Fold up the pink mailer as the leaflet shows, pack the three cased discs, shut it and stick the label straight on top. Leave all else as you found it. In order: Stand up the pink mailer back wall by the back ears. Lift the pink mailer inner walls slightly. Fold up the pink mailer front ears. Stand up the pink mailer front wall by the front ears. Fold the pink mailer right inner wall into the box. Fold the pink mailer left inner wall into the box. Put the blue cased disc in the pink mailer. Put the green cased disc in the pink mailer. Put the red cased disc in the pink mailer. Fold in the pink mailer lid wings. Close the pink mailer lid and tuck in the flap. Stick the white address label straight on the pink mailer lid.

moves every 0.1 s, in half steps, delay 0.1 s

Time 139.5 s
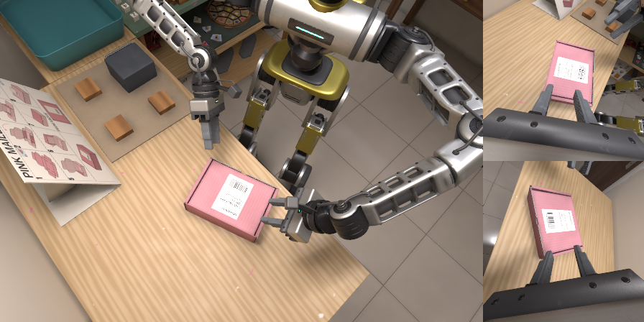C564 R493688353513572432466439429040e438625437 L528689309440575529543500590040e621623326

done
